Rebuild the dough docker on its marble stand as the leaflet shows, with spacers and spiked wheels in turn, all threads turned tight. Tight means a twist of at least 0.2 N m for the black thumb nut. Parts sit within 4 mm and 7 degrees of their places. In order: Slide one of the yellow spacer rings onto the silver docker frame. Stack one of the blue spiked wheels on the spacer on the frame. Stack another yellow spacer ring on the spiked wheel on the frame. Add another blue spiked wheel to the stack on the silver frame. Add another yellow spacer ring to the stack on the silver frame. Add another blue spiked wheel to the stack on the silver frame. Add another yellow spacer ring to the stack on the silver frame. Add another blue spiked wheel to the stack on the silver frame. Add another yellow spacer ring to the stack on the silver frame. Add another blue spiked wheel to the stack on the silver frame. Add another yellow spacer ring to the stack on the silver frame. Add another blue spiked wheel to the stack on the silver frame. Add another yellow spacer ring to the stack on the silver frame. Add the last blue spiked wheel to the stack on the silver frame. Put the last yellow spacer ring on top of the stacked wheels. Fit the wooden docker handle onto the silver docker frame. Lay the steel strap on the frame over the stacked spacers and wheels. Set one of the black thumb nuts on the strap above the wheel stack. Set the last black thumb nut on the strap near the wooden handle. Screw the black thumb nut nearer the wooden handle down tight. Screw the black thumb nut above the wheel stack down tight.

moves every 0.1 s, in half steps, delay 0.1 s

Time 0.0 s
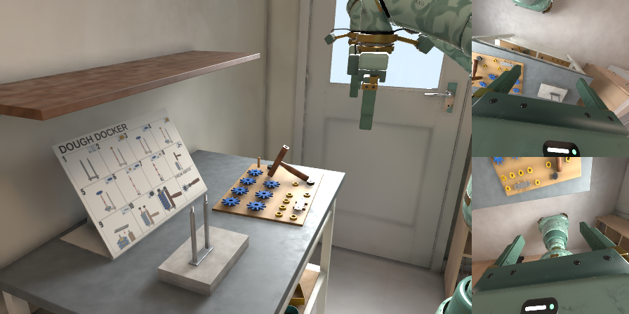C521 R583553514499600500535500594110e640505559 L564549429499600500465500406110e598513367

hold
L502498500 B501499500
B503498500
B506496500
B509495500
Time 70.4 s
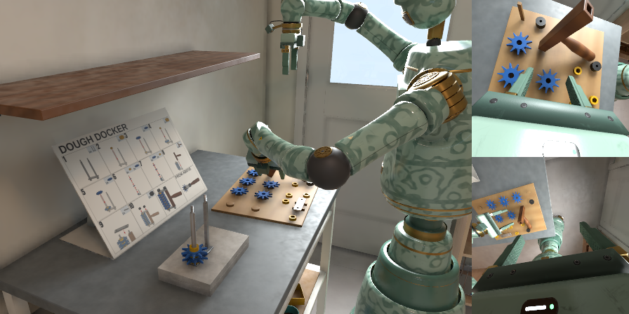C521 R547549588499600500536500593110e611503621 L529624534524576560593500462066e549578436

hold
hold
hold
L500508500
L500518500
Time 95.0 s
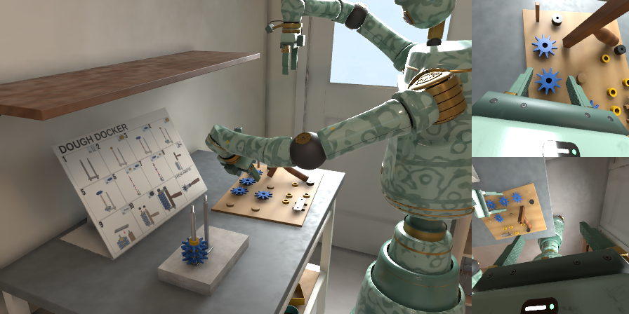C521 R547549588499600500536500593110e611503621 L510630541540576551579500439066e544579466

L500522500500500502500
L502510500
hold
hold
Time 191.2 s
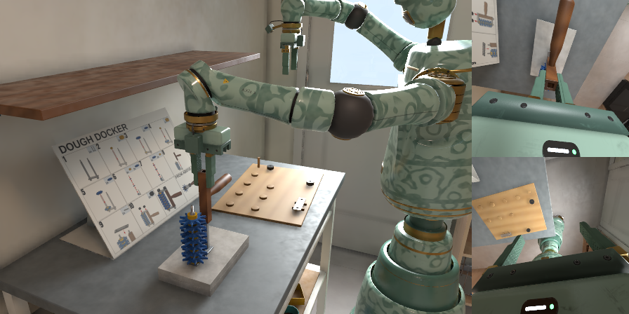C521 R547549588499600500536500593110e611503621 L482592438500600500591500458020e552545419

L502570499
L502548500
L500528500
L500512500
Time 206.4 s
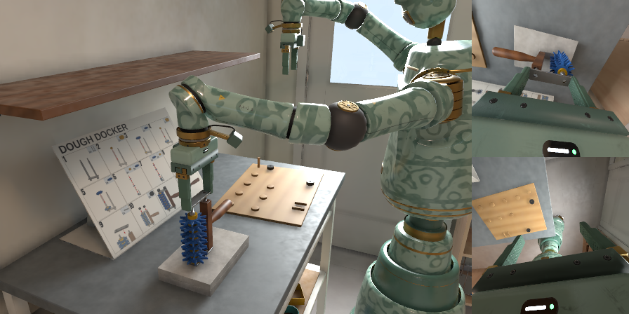C521 R547549588499600500536500593110e611503621 L478593431500600500456501410077e550550422

L499496498
L497496497
L496498499
L498500500
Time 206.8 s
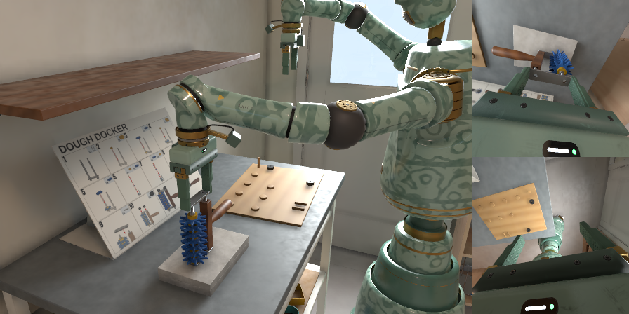C521 R547549588499600500536500593110e611503621 L478593431500600501456501410077e549550423

L500504500
L502508499
L502510499
L500498500
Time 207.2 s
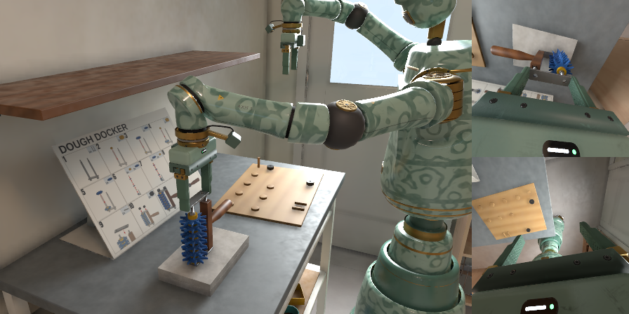C521 R547549588499600500536500593110e611503621 L478593431500600500456500410077e549550423

L500498500
L500500500500500500500
hold
hold
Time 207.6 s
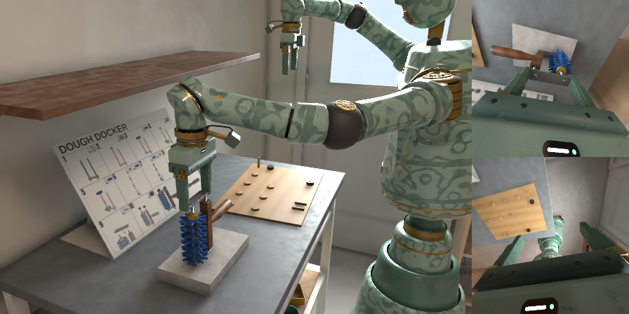C521 R547549588499600500536500593110e611503621 L477593431500600500456500410077e549550423

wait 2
L502496499
hold
L504496499
L508498500
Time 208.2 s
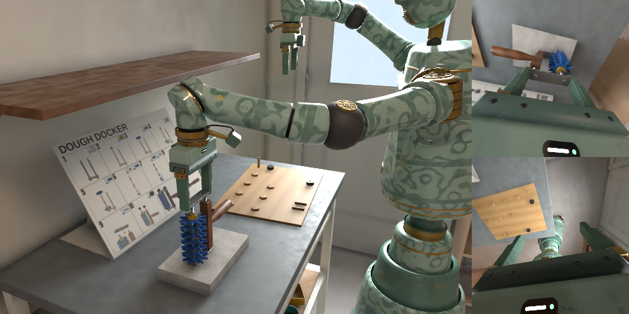C521 R547549588499600500536500593110e611503621 L478593430500600500456500410077e549550422

L508498500
hold
L502504500
L500508500
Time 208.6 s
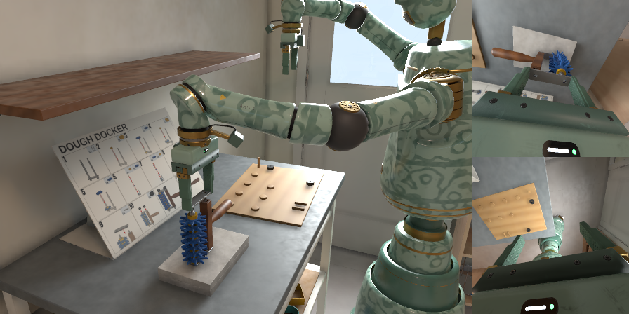C521 R547549588499600500536500593110e611503621 L479593430500600500456500410077e550550421

L500510500
L500498500
hold
hold
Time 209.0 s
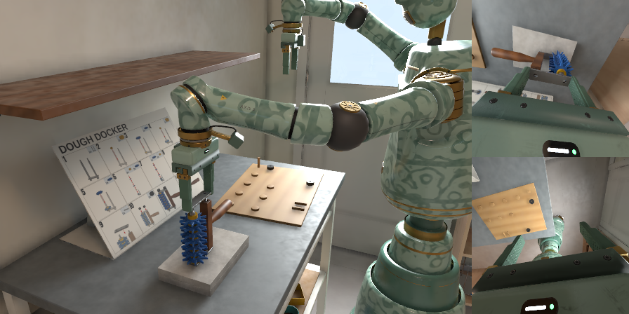C521 R547549588499600500536500593110e611503621 L479593430500600500456500410077e550550421

hold
hold
hold
hold
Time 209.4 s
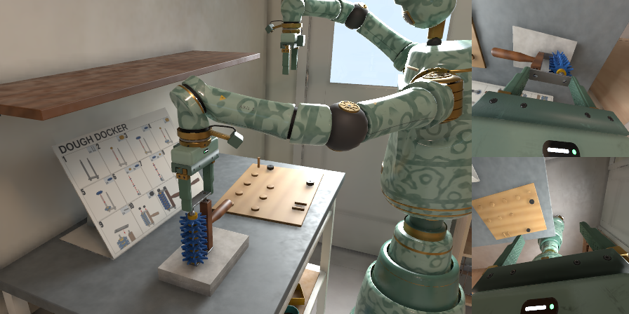C521 R547549588499600500536500593110e611503621 L479593430500600500456500410077e550550421

L502496500
L500496502
L495496503
L493498504
hold
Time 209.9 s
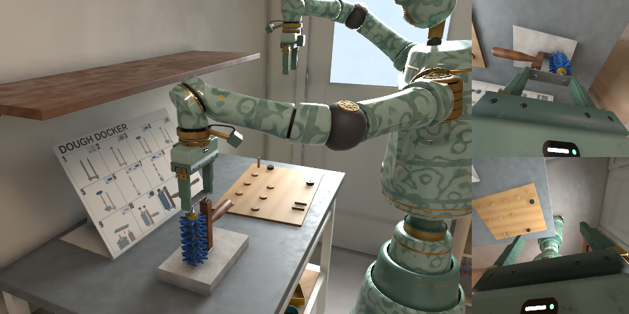C521 R547549588499600500536500593110e611503621 L478593431500600500456500410077e549550423

L500500500
L502504499
L502508500
L502512500
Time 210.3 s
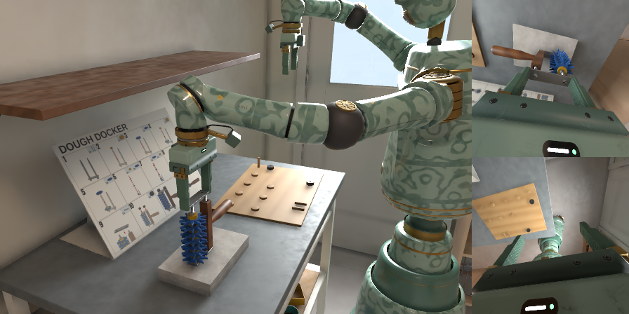C521 R547549588499600500536500593110e611503621 L478593431500600500456500410077e549550423

L500498500
hold
L500500500
hold
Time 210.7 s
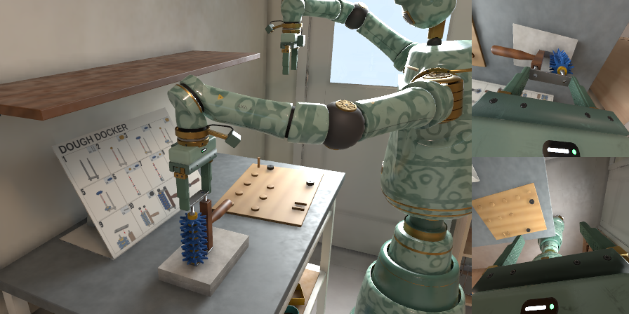C521 R546549588499600500536500593110e611503621 L477593431500600500456500410077e549550423

hold
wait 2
L500498500
L502496500
L503496497
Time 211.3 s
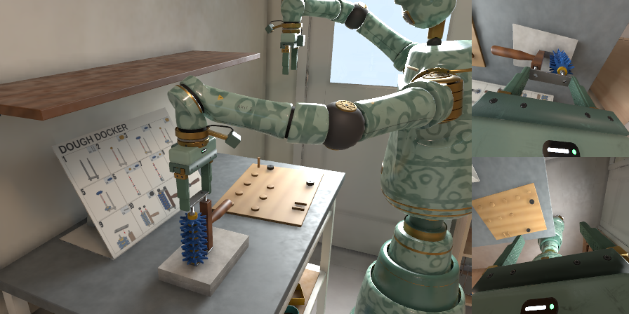C521 R547549588499600500536500593110e611503621 L477593431500600500456500410077e549550423

L504496493
hold
hold
L502504500
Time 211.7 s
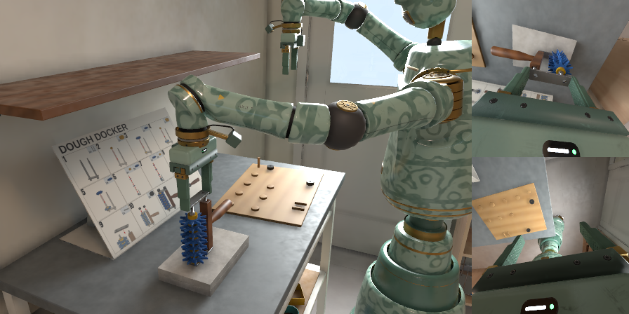C521 R547549588499600500536500593110e611503621 L478593430500600500456500410077e549550422

L502508500
L502510499
L500498500
L500498500
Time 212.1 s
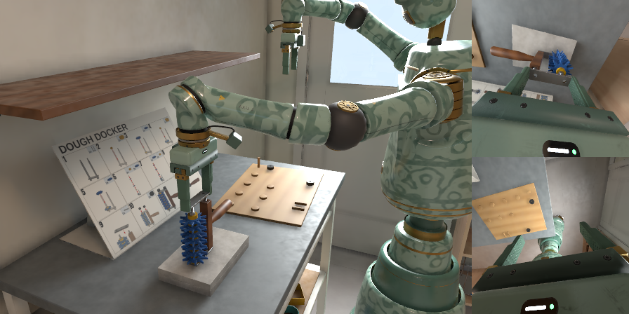C521 R547549588499600500536500593110e611503621 L478593430500600500456500410077e549550422

hold
hold
hold
hold
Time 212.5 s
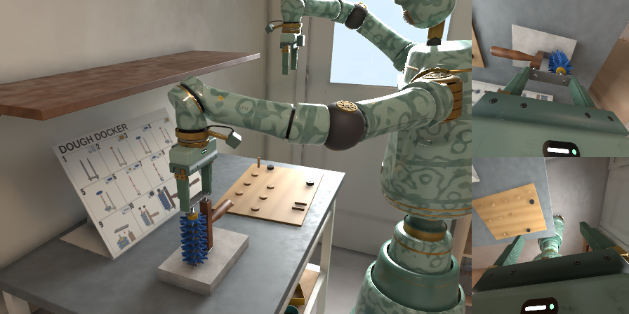C521 R547549588499600500536500593110e611503621 L478593430500600500456500410077e549550422

hold
L502498499
L502496500
L503496505
L502496509
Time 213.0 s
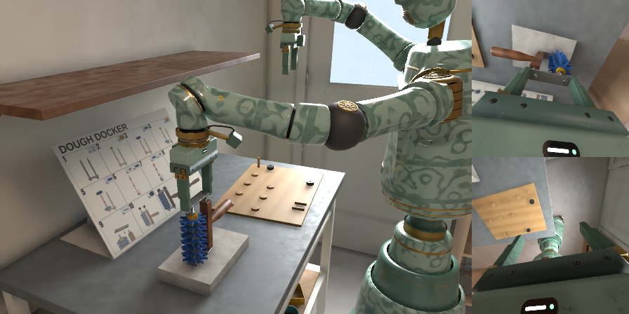C521 R547549588499600500536500593110e611503621 L478593431500600500456500410077e549550422

L503498507
hold
L502504500
L502508500
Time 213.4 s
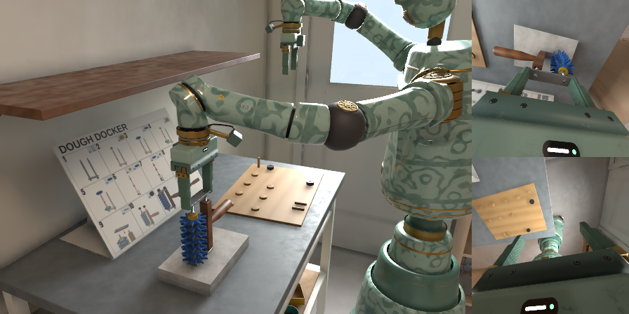C521 R547549588499600500536500593110e611503621 L478593431500600500456500410077e550550422

L500510500
L500498500
hold
hold
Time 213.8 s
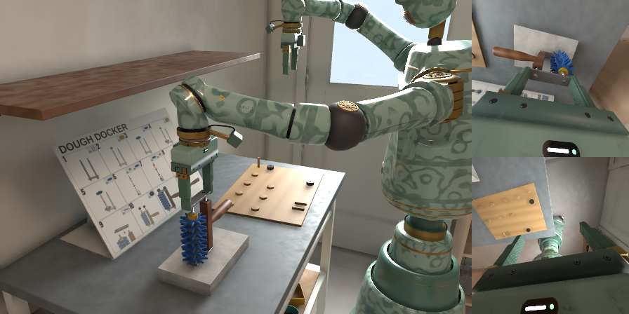C521 R546549588499600500536500593110e611503621 L478593431500600500456500410077e549550422

hold
hold
hold
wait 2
L502496500
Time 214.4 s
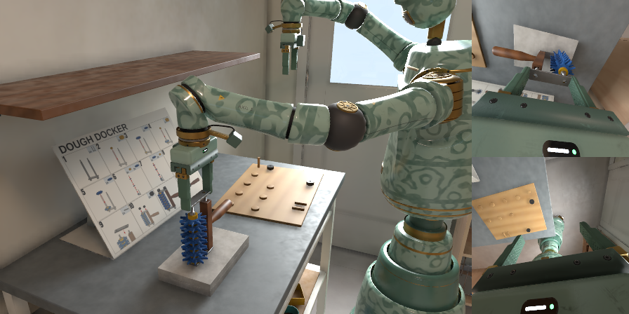C521 R547549588499600500536500593110e611503621 L478593431500600500456500410077e549550422

L504496499
L505496497
L505498497
hold
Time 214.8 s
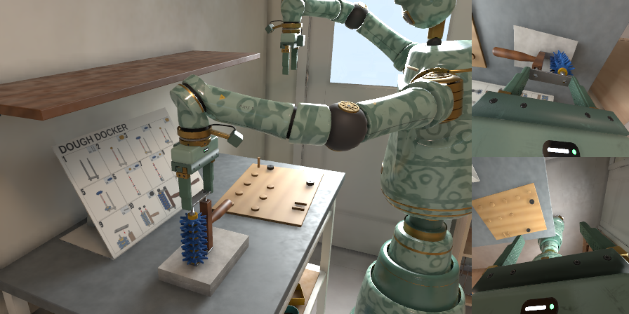C521 R547549588499600500536500593110e611503621 L479593431500600500456500410077e550550421

L502504500
L500508500
L500510500
L500498500
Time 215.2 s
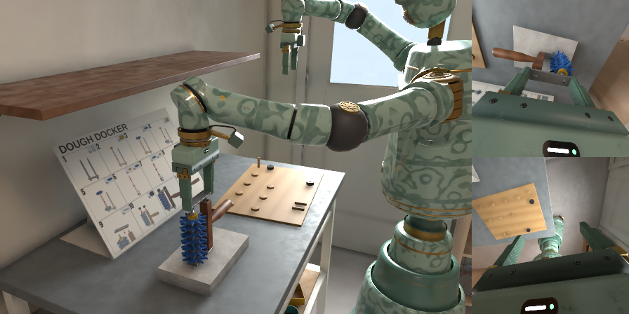C521 R547549588499600500536500593110e611503621 L479593431499600499456499410077e550550421

hold
hold
hold
hold
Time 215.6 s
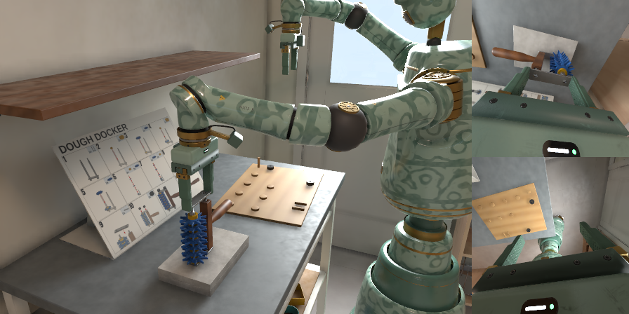C521 R547549588499600500536500593110e611503621 L479593431500600500456500410077e550550421

hold
L502498500
L504496501
L506498499
L504504499
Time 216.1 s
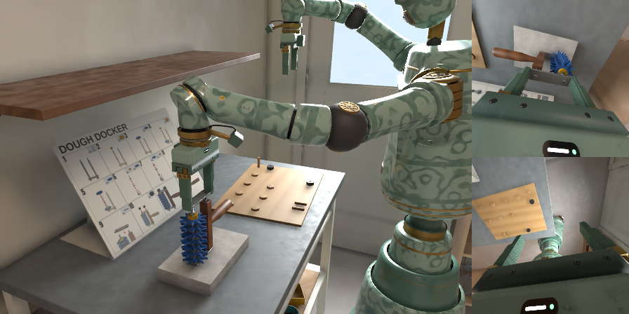C521 R547549588499600500536500593110e611503621 L479593431500600500456500410077e550550421

L502508500
L500510500
L500510500
L502510500
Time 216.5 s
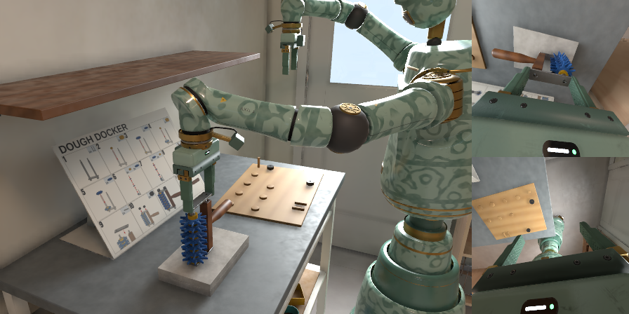C521 R547549588499600500536500593110e611503621 L479595431500600500456500410077e551551421

L502510500
L500510498500500500511
hold
L502500500
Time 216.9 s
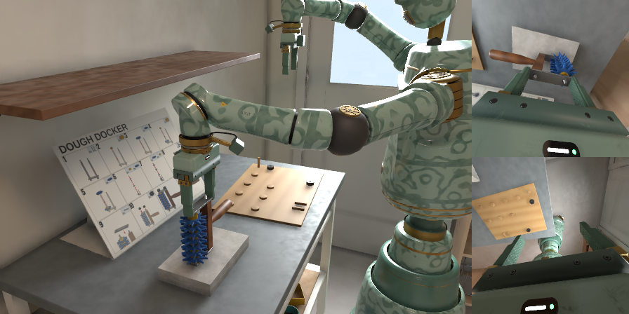C521 R547549588499600500536500593110e611503621 L479597431500600500456500410088e551552421

hold
hold
hold
L500488500500498500500
L501474502499494498500
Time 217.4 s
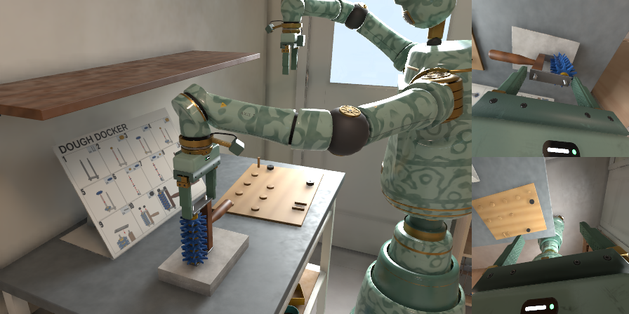C521 R547549588499600500536500593110e611503621 L479597431500600500456500410088e551552421

L507454512497488495500
L518444529497480493500
L532454557498472491500
L545478580496468489460
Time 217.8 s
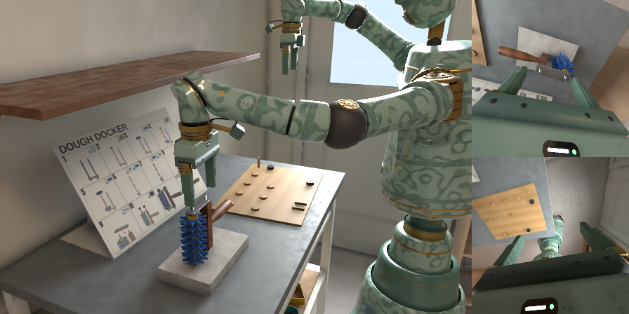C521 R547549588499600500536500593110e611503621 L483587437504600499469500405088e550547422

L552502594497468487460
L553514599499468487462
L555520601500468490500
L553522601500468490500
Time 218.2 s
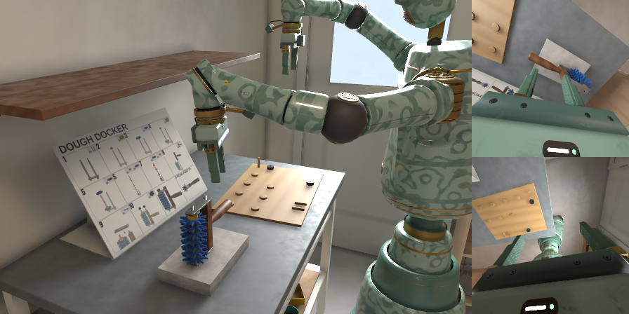C521 R547549588499600500536500593110e611503621 L492588454512599498489499401038e549546422

L552524602503468488500
L550524604503466488500
L545526605502466490500
L543526605502466490500
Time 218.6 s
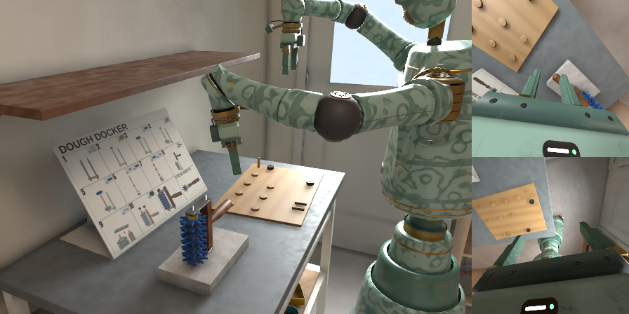C521 R547549588499600500536500593110e611503621 L503594478519598502515499401038e546546427

L543526605505464489500
L541528606505464489500
L539530608506464491500
L536530609506464491500
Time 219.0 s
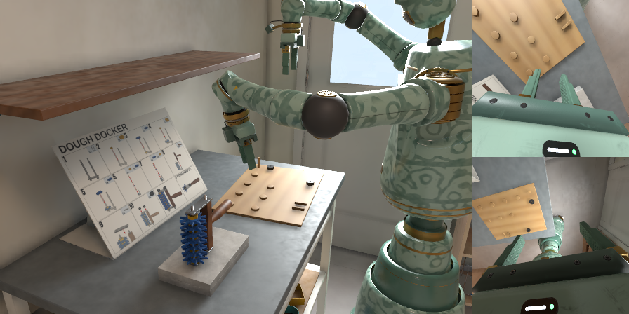C521 R547549588499600500536500593110e611503621 L512600499525596510540499408038e542548436

L536530609506466491500
L534530609509468490500
L532530608511470490500
L532530608511470488500
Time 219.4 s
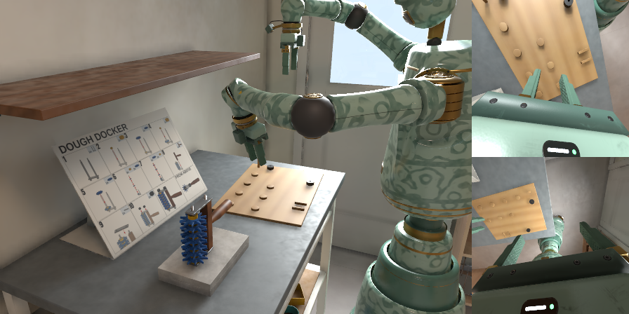C521 R547549588499600500536500593110e611503621 L518605519528594519558499418038e539552447

L532530610513472489500
L532530610513476489500
L530530610515478489500
L528532609517480488500
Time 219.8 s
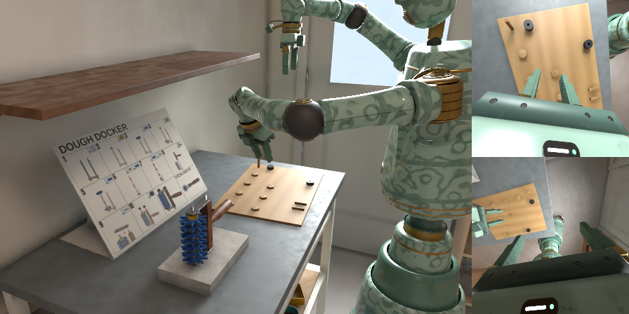C521 R547549588499600500536500593110e611503621 L524611541532590531571499430038e538558460

L528532611519480488500
L526534609519482488500
L525534596519480490500
L521536579516480491500
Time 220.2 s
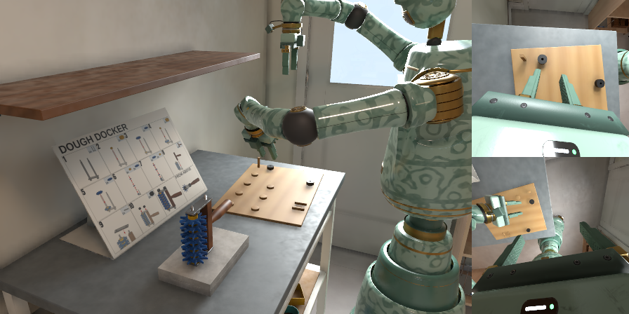C521 R547549588499600500536500593110e611503621 L530618563535582545580499440038e540567473

L512528546512484494500
L504520519509488496500
L501510504
hold
